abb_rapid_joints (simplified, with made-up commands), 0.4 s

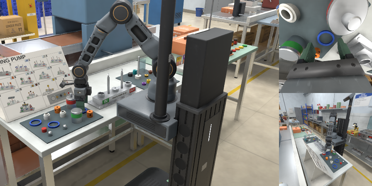R joints -40 34 118 0 29 1, 363 257 44, 0 0 -100, 64 -77 0, 66. Torso joints 510. Base. Camera -704 1056 730, 59 -69 -43, -75 -66 4
MoveAbsJ [-40.3,33.5,117.6,-0.3,28.7,0.7], v10, fine, tool0;
g_MoveTo 66.0;
Set_torso [510.4];
Set_base [0.0,0.0,0.0];

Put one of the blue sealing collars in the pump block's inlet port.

MoveAbsJ [-40.1,36.8,116.4,-0.3,26.7,0.6], v50, fine, tool0;
